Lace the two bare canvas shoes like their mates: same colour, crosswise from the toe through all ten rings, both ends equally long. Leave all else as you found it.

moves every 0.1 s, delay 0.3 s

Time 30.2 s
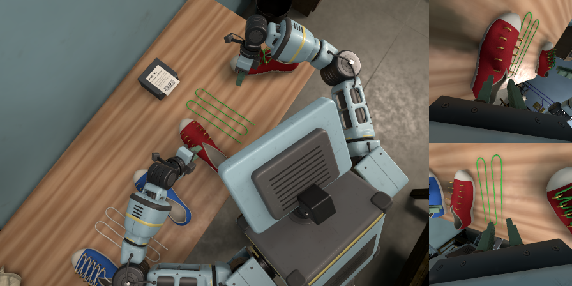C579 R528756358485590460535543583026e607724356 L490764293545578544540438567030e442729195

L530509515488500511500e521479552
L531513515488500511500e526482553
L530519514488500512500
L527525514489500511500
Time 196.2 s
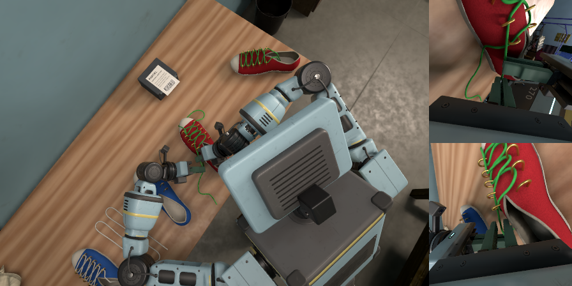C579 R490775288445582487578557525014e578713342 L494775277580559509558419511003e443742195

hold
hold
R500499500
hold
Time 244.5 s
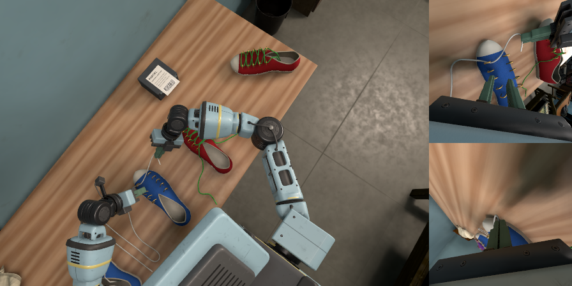C579 R447782290456575450585552503001e547746305 L438767258536588531586456524026e417728164

R490499491 L503503514503500512500e509488512
R496500495 L502507509501500507500
L502508506
R500500500499500500500 L500507503
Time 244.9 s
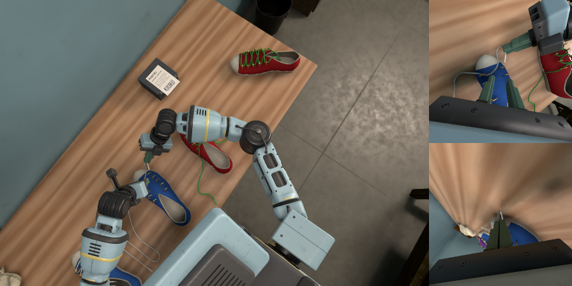C579 R438782286456573447585553503001e537747302 L439766265515592535594476524026e421722170

hold
hold
hold
hold
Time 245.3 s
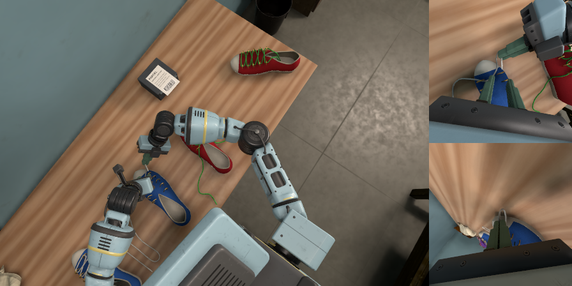C579 R437782284456573447584553503001e536747301 L440770269507593537596484523026e424721172

R501501499499502500500 L500500500500499500494
R501502498498504500500
R502503497497506500500e509499503 L501500500500499500500
R503503496497507500500 L501501501500498499500
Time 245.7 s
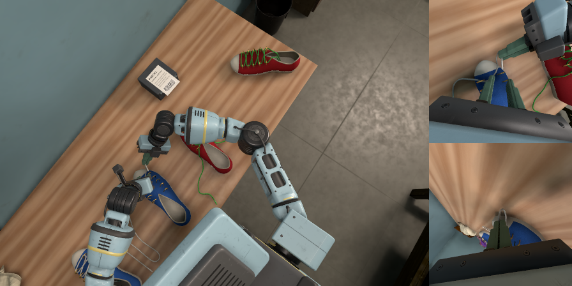C579 R437782284456572447584553503001e536747301 L440769269507593537596484523026e423721172

R504502495498505499500 L501502501500497499500
R504502493498502499500 L501503501500496499500
R503501494497501497500 L501502501500496499500
R502501496494501494500 L501502501500496499500
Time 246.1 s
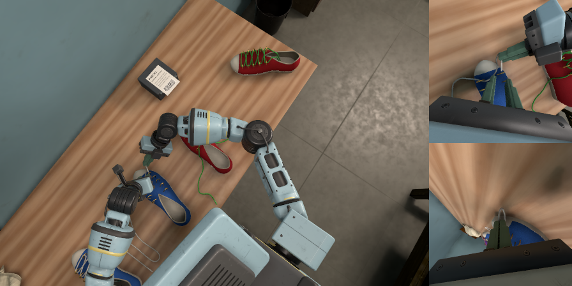C579 R438783283452570448584553494001e540747303 L440770269506593537595483525020e424721172

R502500496491501491500 L500502501500496500500
R503501496489502489500 L500503501500496500500
R504501495488502488500 L501502502500496499500
R504501496488502488500 L501502501500496499500
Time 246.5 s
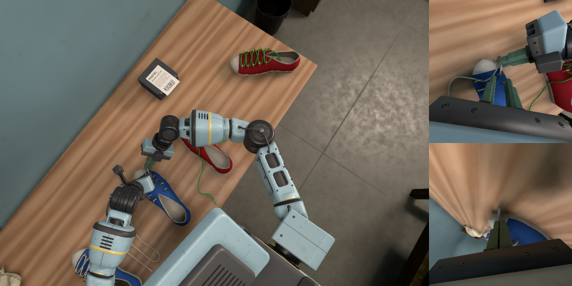C579 R439784280454570445587548489001e540747303 L441771270505593537593482531020e424721173

R503501496489502488500 L500502501
R503501496489502489500 L500501501500498500500
R503501496491502491500 L501501500499498499500
R503501498493501493500 L501501500
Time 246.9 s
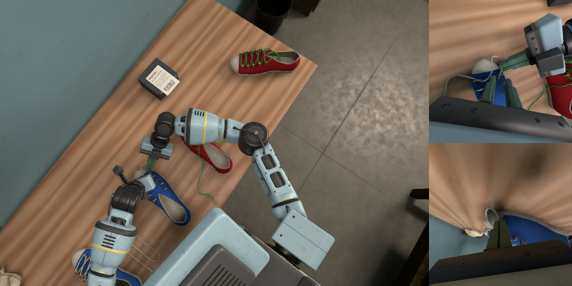C579 R440784279463567436593532480001e536748301 L441771270504593538591481536020e424721173

R501501498495501495500 L500501501500499500500
R500501499497501497500
L500500500
hold
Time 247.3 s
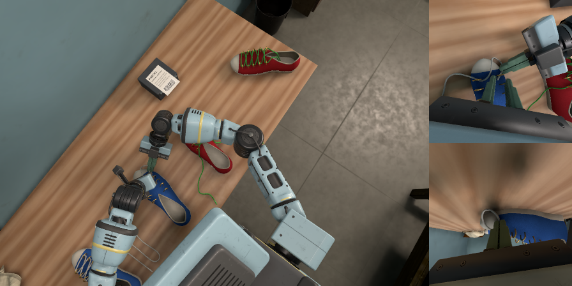C579 R442784277472562427596513473001e532750299 L441772270504593537590481539020e425721174

hold
hold
L500500500502501500491
L500501500505502501500
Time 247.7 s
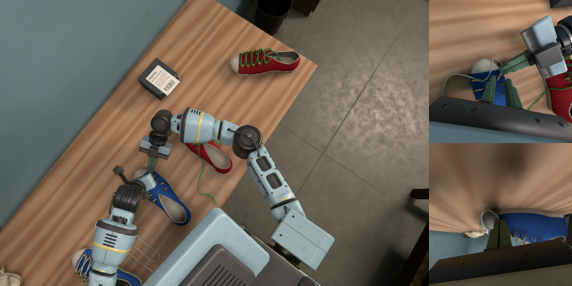C579 R442784277472560425596509472001e531750299 L441772270503593537590481540020e425721174

L499503500509504502500
L499505499513506502500
L499505499515507502500
L499505500515508502500
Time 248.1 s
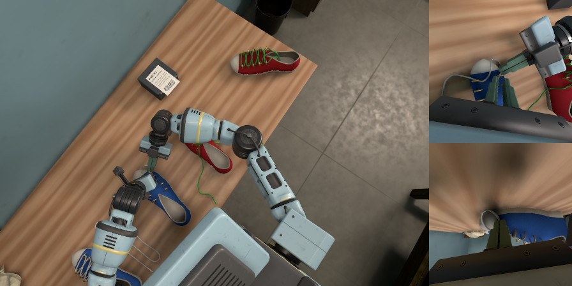C579 R442784277472560425596509472001e531750299 L441772271503591540590480538011e423722173

L500505500515508502500
L500504500514507502500
L499503499512505502500e492509484
L500503499509504501500
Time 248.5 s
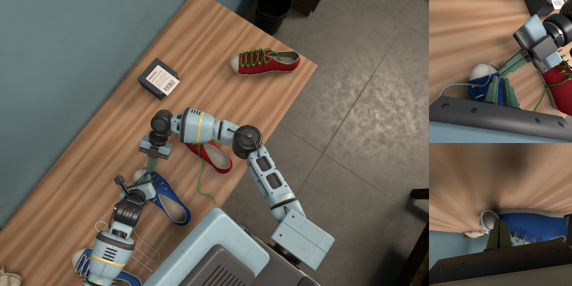C579 R442784277472561425596509472001e531750299 L441774270505583556594477526011e417727164

L500503501506503501500
L500504503503502501500
L501504504
L501504504
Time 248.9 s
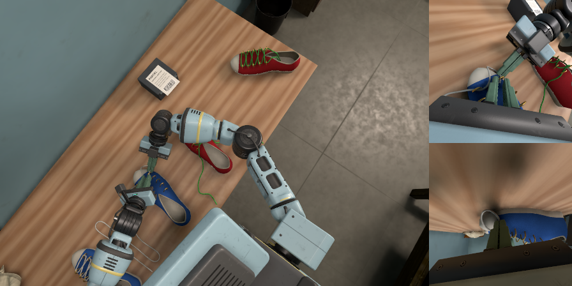C579 R442784277472561425596509472001e531750299 L441776270509569572596476511011e414732157

L500502503
L500501501
hold
L500500500501500500489
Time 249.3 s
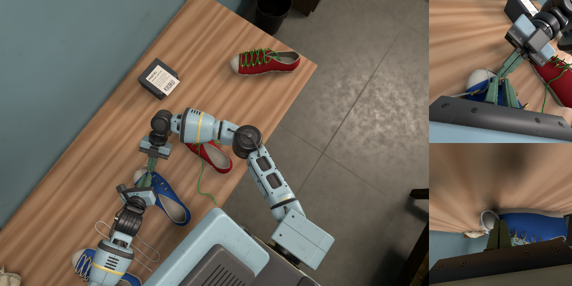C579 R442784277472561425596509472001e531750299 L441777271510567573597477508011e414734157

hold
hold
hold
hold
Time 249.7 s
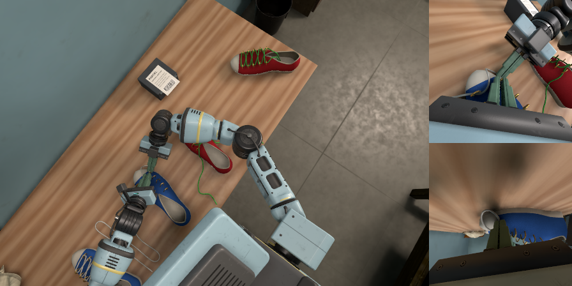C579 R442784277472561425596509472001e531750299 L441778272510567574597476508004e414734157

hold
R500500500499500499510
R500500500499500499507
R500500499500500500500
hold
R501498502 L500499498500501500500
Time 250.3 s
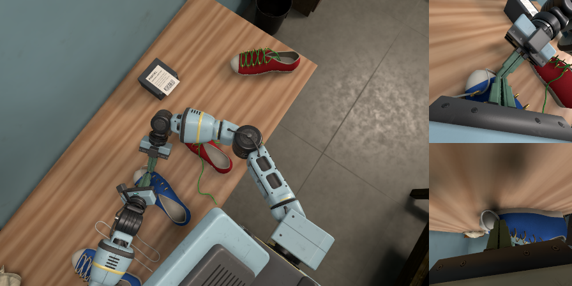C579 R442784277473560425596509472001e531750298 L441778272510567574597476508003e414734157

R502495507 L500498496499502500500
R503491507501500500500 L501496493499504499500
R503487504503501500500e505488505 L501495491500505499500
R502482496506501500512 L500493490500504500500
